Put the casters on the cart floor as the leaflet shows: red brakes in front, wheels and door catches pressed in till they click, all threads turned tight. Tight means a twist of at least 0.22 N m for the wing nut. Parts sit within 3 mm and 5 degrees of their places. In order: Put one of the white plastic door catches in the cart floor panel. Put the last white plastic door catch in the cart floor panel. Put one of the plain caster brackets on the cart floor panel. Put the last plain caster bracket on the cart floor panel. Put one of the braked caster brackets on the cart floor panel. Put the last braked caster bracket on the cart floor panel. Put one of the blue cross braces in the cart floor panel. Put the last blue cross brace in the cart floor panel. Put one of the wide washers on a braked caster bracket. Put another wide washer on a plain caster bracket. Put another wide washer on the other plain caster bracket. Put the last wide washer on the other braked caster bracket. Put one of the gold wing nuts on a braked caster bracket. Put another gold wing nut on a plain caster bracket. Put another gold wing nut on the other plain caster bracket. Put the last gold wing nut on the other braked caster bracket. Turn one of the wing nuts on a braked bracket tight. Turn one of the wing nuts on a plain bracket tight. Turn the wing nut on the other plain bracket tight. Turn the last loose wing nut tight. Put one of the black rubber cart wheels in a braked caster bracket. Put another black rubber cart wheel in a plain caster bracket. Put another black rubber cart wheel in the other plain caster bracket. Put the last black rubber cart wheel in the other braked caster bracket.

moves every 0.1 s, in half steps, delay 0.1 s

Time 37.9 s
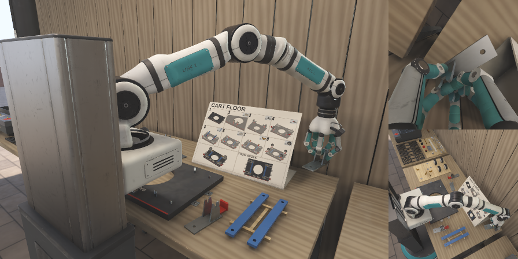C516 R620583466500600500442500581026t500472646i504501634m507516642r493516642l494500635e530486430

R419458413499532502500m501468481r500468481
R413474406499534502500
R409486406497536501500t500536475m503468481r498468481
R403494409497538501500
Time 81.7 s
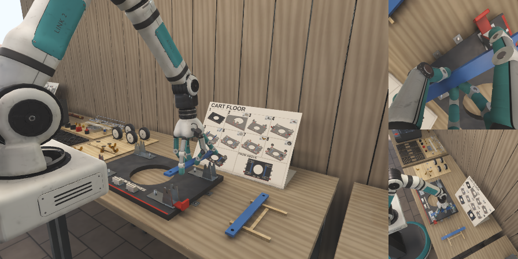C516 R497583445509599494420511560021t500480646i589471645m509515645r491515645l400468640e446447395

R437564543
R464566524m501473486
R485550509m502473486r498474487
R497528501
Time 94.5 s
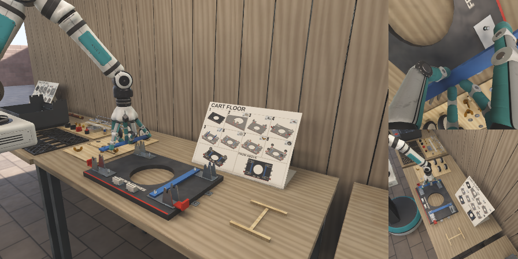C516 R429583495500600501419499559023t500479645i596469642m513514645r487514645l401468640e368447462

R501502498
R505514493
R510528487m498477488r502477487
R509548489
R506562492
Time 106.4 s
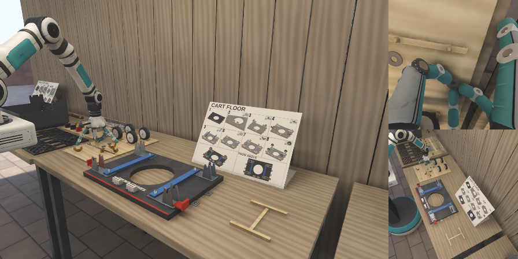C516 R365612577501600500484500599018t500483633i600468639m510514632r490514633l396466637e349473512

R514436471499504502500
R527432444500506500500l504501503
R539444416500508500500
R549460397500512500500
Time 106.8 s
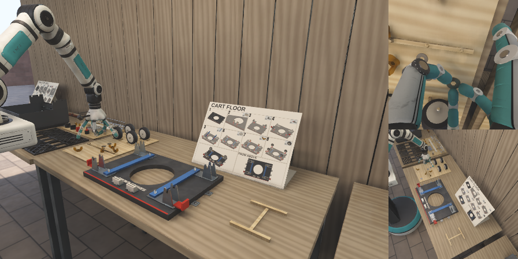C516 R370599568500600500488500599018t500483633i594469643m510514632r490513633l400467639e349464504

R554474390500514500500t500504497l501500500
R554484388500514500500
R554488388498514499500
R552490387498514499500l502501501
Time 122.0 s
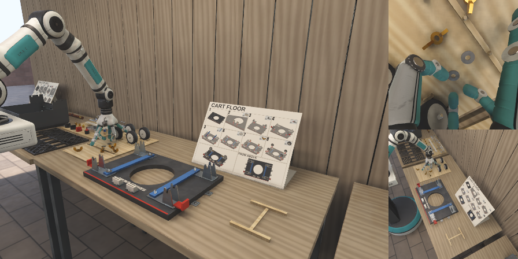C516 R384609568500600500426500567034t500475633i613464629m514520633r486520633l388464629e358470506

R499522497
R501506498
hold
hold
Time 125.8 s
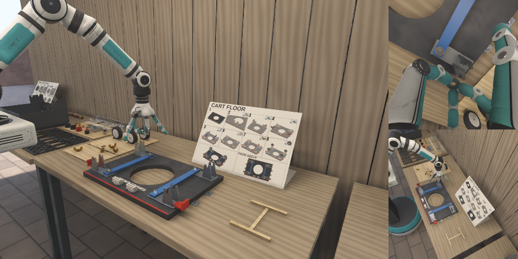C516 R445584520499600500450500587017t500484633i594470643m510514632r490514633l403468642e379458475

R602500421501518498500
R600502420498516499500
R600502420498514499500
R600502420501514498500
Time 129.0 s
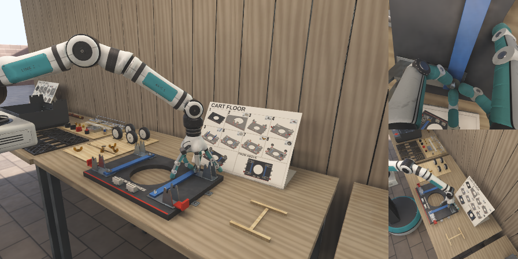C516 R502607475504600500477501597017t500484633i594470643m510514632r490514633l403468642e412494458

Rt500502498m499498499l496499498
R498498499t500501499m500499499r501499499l499500499
R498496499t500499500m500501500r500501500l501500500
R498494499m500501500r499501500l502501502
R498486499t500499500m501501500l500500501
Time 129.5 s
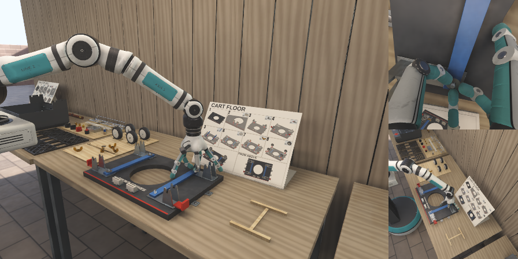C516 R502606475504600500477501597018t500484632i594470643m510514632r490514633l402468641e412494458

R497472501t500496500i507498496m502503500r498503500l494498496
R485446509t500493500i512496492m504506500r496505500l490497493
R466428521499498502500t500493500i514495490r496505500l491497493
R436434541499494502500i511496491l494498495
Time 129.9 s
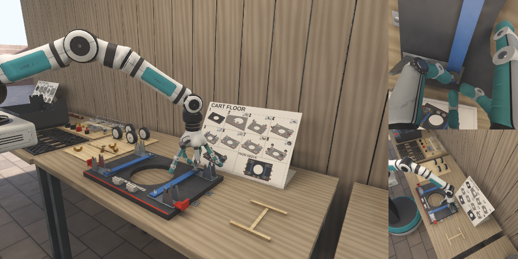C516 R501599476504600500477501597025t500480633i600468640m512516632r488517632l399467639e410489458

R409454560499494502500l496499497
R396474570499494502500i504499496l495499495
R393488571499492502500i504499496l494498494
R391498570501490503500l496499496
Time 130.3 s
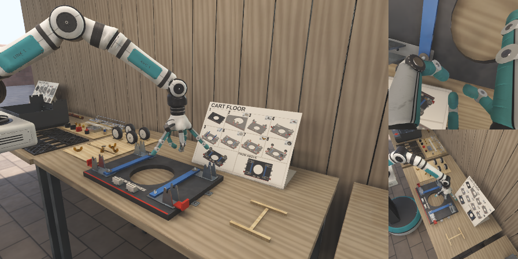C516 R483588488503600500473501596033t500475632i609465633m514520632r485520633l392465633e399472463

R391500570501490503500l498499498
R393500571499492502500l495498496
R393500571499492502500l498499498
R391502570501490503500l496499496
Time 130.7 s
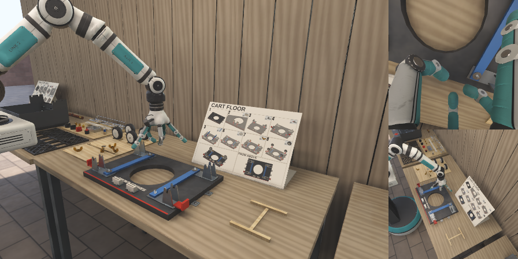C516 R460588503503600499466502594034t500475633i610465632m514520632r485520633l391465633e387462469

R391502570501490503500
R393502571501490503500
R393502571501490503500
R393502571501490503500
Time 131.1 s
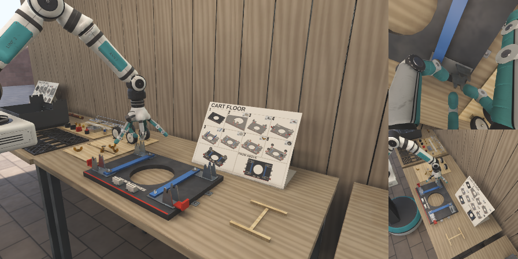C516 R436588519502600499459501591034t500475633i610465632m514520632r485520633l388464630e375456475

R393500571501490503500
R393500571501492503500
R393502571501492503500
R393506571501492503500
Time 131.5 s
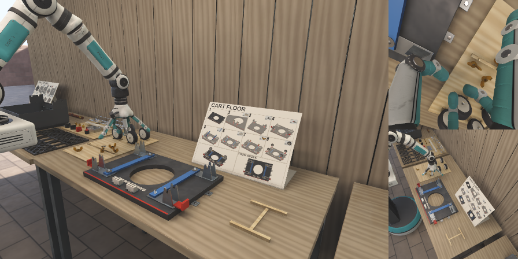C516 R413588535501600500453501588034t500475633i610465632m514520632r485520633l388464629e365453481

R394510569502492501500
R397526568502492501500
R405542563501492503500
R435560543
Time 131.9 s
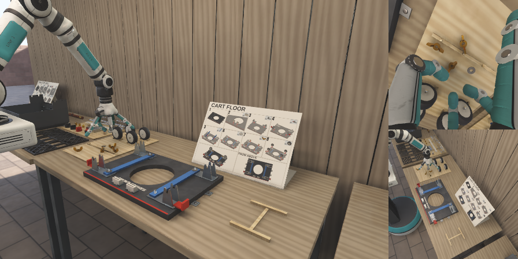C516 R389590551501600500448501585034t500475633i610465632m514520632r485520633l388464629e356454489

R467568523
R488552508502498501500
R497530501
R501512498
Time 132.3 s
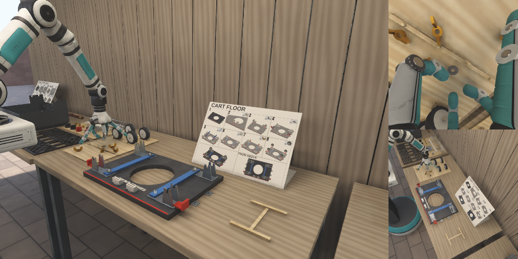C516 R380603557500600500446500584034t500475633i610465632m514520632r485520633l388464629e355461498

R501504498
hold
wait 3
R502502496
hold
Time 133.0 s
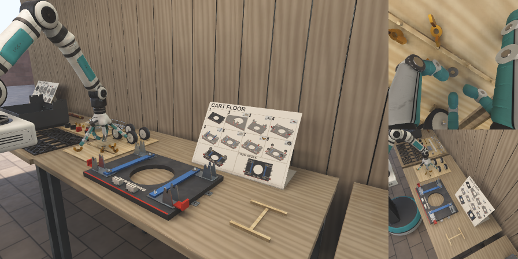C516 R380604557500600500445500584034t500475633i610465632m514520632r485520633l388464629e355462499

hold
R501500498
hold
R501504498
R501522498
R501540498499502502500
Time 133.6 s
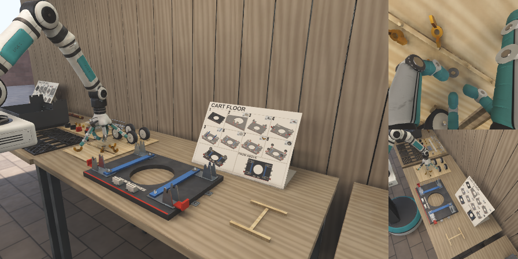C516 R380605557500600500445500584034t500475633i610465632m514520632r485520633l388464629e355462499

R501544498
R502536501500500500500
R501522498
hold
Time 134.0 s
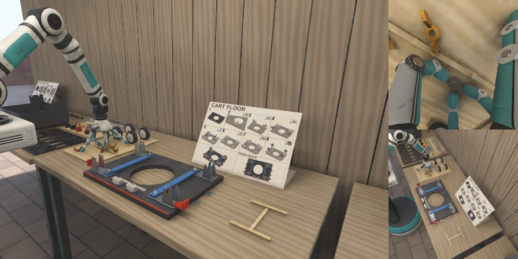C516 R380613557500600500446500584033t500475632i610465632m514520632r485520632l388464629e357467503

hold
Rt500503500m498498500r502498500
Rt500505500m497496500r503496500
hold
Rt500504501m498496501r502497501
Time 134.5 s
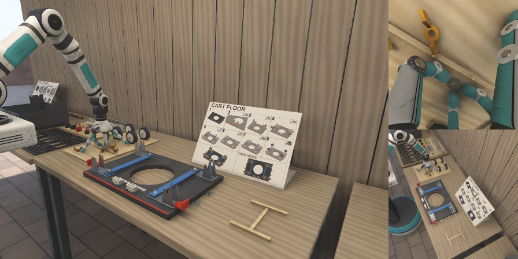C516 R380613557500600500446500584027t500479632i610465632m513518632r487518632l388464629e357467504

Rt500504501m498496501r502497501
Rt500504500m498496500r503497500
Rt500505500m497496500r503496500
Rt500505500m497496500r503496500
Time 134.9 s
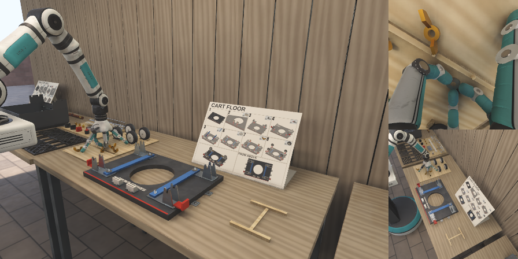C516 R380613557500600500446500584018t500484632i610465632m510514632r490514632l388464629e357467504

Rt500501499i503499497m499499499r500499499
Rt500503497i501500499m498498497r502497497l504501503
Ri497501502m498497496l506502505
Ri496501504l506502505
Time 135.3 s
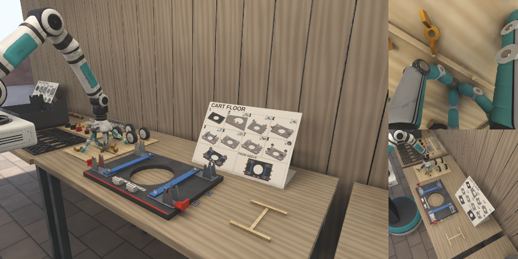C516 R380613557500600500446500584017t500484633i609465633m510513633r490514633l389464631e357467504

Ri496501503m498498498l506502505
Ri496501503l506502505
hold
R499496497i494502505l506502505
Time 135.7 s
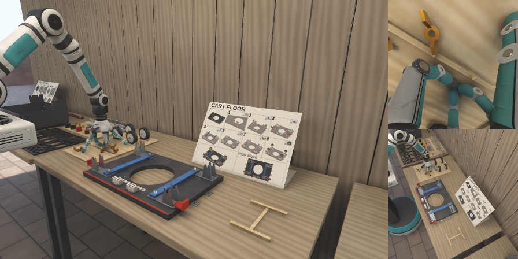C516 R380613557500600500446500584017t500484633i607466635m510513632r490514633l393465634e357467504

R499484497
R505462489l506502504
R512436470500502500500i499500501l506502504
R525430443500504500500
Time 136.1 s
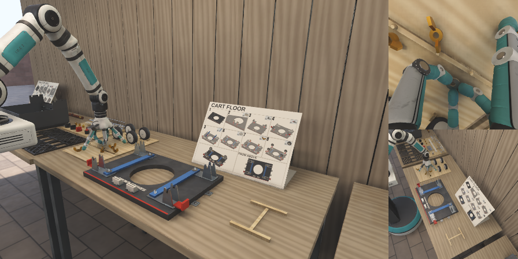C516 R381607555500600500446500584017t500484633i601467639m510514632r490514633l399468639e357464501

R538444412500506500500l506502503
R549462390500506500500
R553478381500508500500
R554490379500508500500
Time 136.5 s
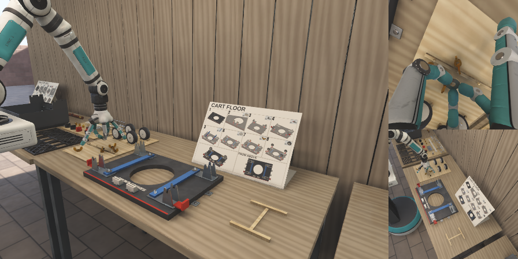C516 R390596536500600501450500586017t500484633i601467639m510514632r490514633l406470642e357452486

R556496380498508499500
R557500381498508499500
R561502382498508499500
R564502386498510499500
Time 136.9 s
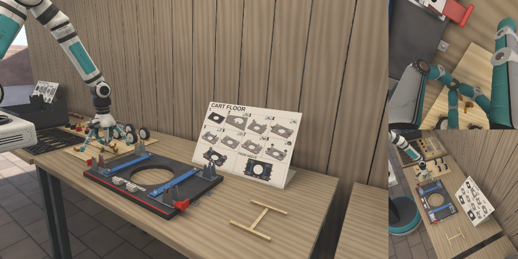C516 R402594510500600501455499589017t500484633i601467639m510513632r490514633l406470642e361447472

R568502387498510499500
R573504390498508499500
R577504391498508499500
R580502394498510499500
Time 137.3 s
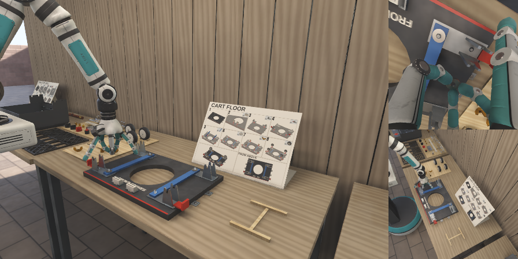C516 R417595486499600501461499592017t500484633i601467639m510513632r490514633l406470642e367446462

R585502399498510499500
R588504402496508498500
R593502404497508497500
R594502407498508499500
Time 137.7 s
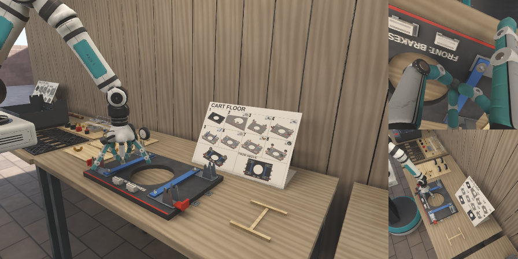C516 R435595464500600501468499595017t500484633i601467639m510514632r490514633l406470642e376449452

R596504408498508499500
R595506409498508499500
R595508409498508499500
R588514417499506497500
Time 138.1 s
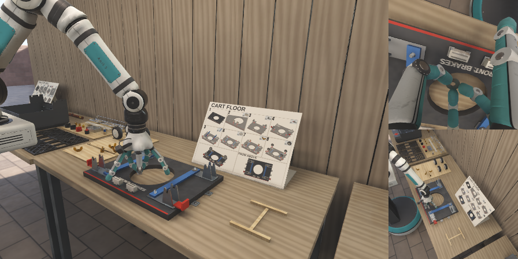C516 R456595444499600501474499597017t500484633i601467639m510514632r490514633l406470642e386456444

R571522432499504497500
R547524454
R522522479498502499500
R506516496
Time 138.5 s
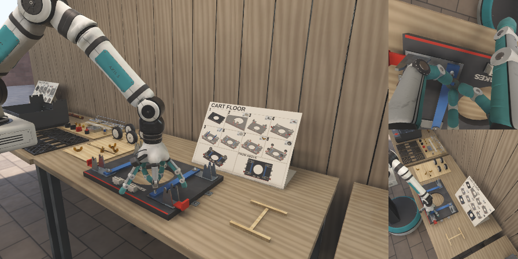C516 R469599431500600500476499597017t500484633i601467639m510514632r490514633l406470642e396465437

R499508502
hold
hold
hold
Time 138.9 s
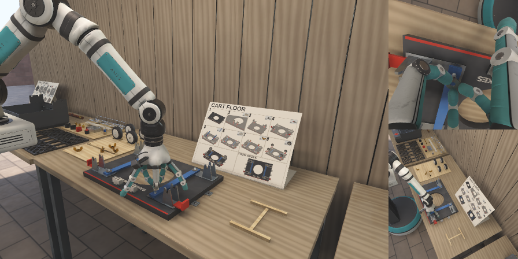C516 R470600431500600500477500597017t500484633i601467639m510514632r490514633l406470642e397467437

hold
hold
R497502501
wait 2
Rm499498499r503498497l500500501
hold
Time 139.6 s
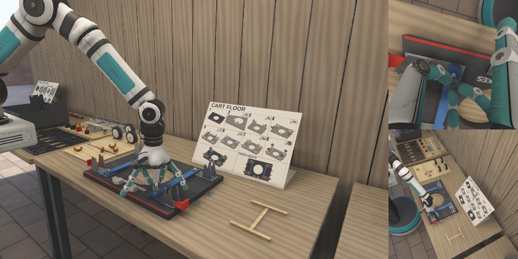C516 R469600431500600500477500597017t500484633i601467639m510514632r490514633l406470642e397467437

R499502502
R497510501500500496500
R496518500499500491500
R496520500l499500499
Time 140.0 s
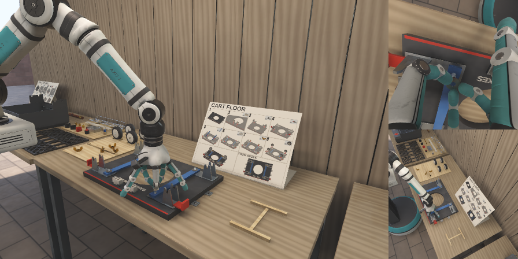C516 R469601431501600500477500597018t500484633i601467639m510513633r490514632l406470643e397466437

R497520501
R498522499
R500518500r502498498l501500500
R500512500
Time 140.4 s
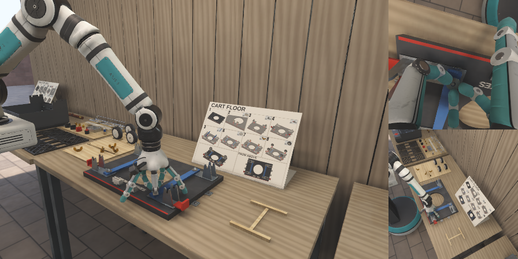C516 R469605431504600500477501597018t500484633i601467639m510513633r490514632l405470643e398468437

hold
hold
R498500499t500502498r501498499
R498498499t500501500m500499500r501499500
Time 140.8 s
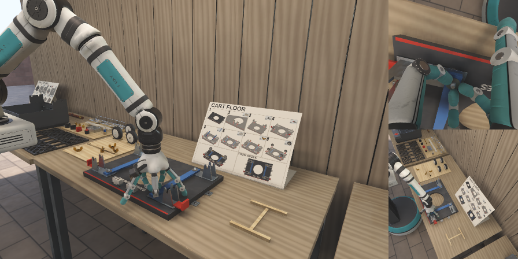C516 R469607431504600500477501597018t500484633i601467639m510514633r490514632l407470643e399469437

Rt500499500i501500500m500501500r500501500
R497496501m501501500
R499486502t500498500r499501500
R496474505500498500500t500495500i505498496m502503500r497503500l492497495
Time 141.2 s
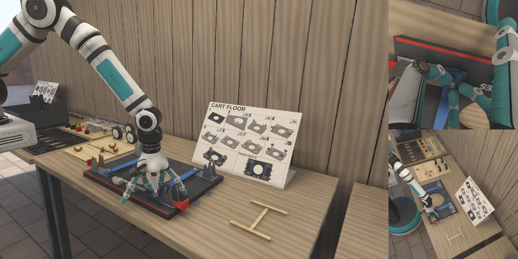C516 R469606431504600500477501597018t500483633i601467639m510514633r490515632l407470643e399468437

R479464526500496500500t500492500i508497494m504506500r495506500l486495491
R457462554497492501500i509497493l485495490
R438474578496488505500i507498494r497503501l488496491
R427486593498486506500i505499496l493498494
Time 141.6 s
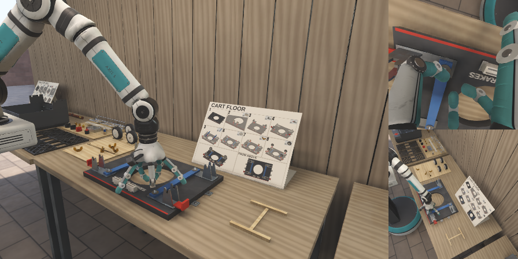C516 R464599437504600499474502597031t500476633i608465634m514518633r487519632l395466636e393462440

R423494598498484506500i503499497l496499496
R421498597497482507500
R419500597499482508500l498499499
R418500596499482508500
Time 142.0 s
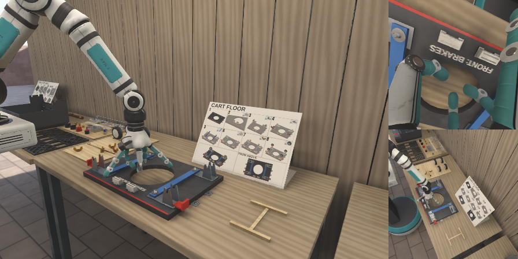C516 R448597458500600496462503593034t500475633i612464630m515520633r485520633l389464630e385455450

R415502593499480508500
R412502589499480508500
R409500584499480508500
R405500580498480510500
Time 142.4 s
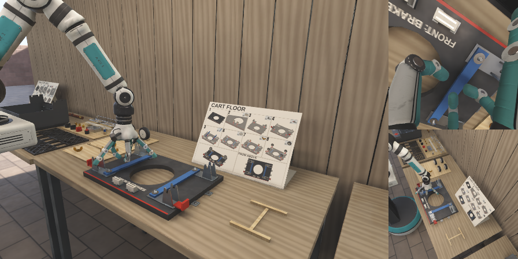C516 R429596478495600494449503586034t500475633i613463629m515520633r485520633l387463629e377451460

R402502577498480510500
R399502573501480509500
R395502567501480509500
R392500564501482509500
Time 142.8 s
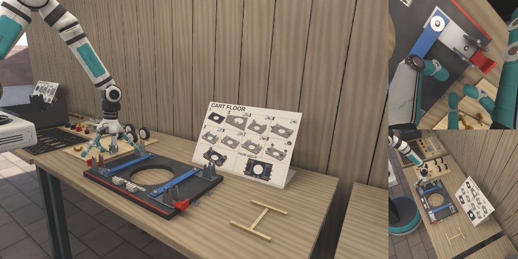C516 R408596495491599491436501577034t500475633i613463629m515520633r485520633l387463629e368449469

R391502561501482509500
R390502559501484509500
R390504559501484509500
R393506556503486510500
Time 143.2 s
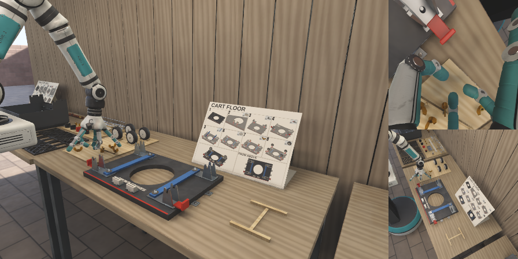C516 R384596509487598488426498568034t500475633i613463629m515520633r485520633l387463629e358448475

R407512548501488509500
R428518538501492507500
R460522523
R486520507
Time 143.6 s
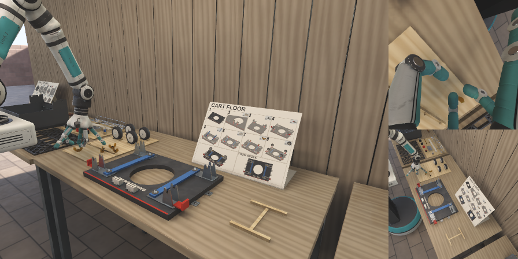C516 R363598519483598487421495560034t500475633i613463629m515520633r485520633l387463629e351449482

R499514502
hold
hold
hold
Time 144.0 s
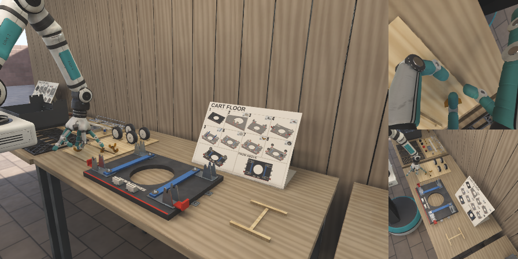C516 R362601520482598487421494560034t500475633i613463629m515520633r485520633l387463629e352450485

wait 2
R501500498
hold
R501502498500498500500
hold
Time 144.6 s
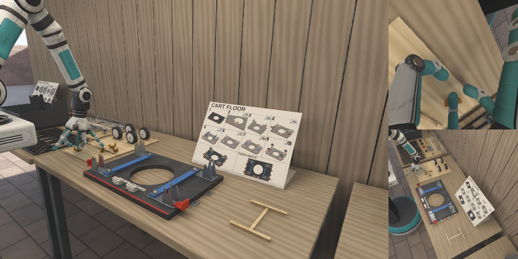C516 R362601520482598488421493560034t500475633i613463629m515520633r485520633l387463629e352450485

hold
R499514497
R497528497
R496528498500502500500
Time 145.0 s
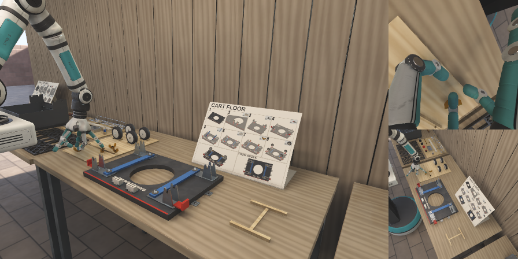C516 R361603520482598487420493560034t500475633i613463629m515520633r485520633l387463629e352451486

R497520497
R492512488
R487506479
R483502473
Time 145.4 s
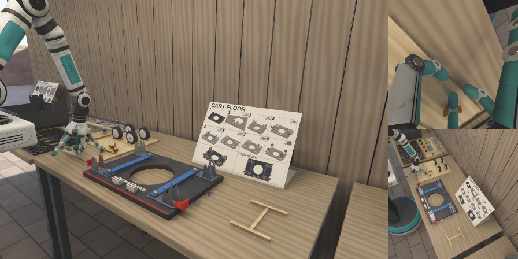C516 R360606519483598488421494560034t500475633i613463629m515520633r485520633l385463627e353453489

R483502473
R482502475l503501503
R483502478
R491502485l503501503
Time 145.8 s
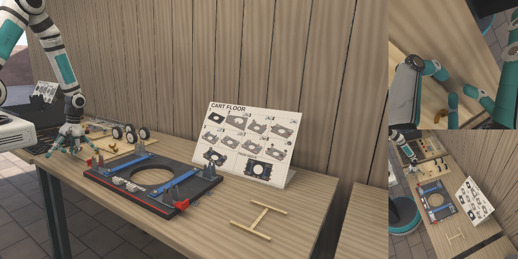C516 R356606514483598488421494560034t500475633i613463629m515520633r485520633l386463628e351451487

hold
Rl504501503
R499504497
R499500497l504501503
R499484497l504501504
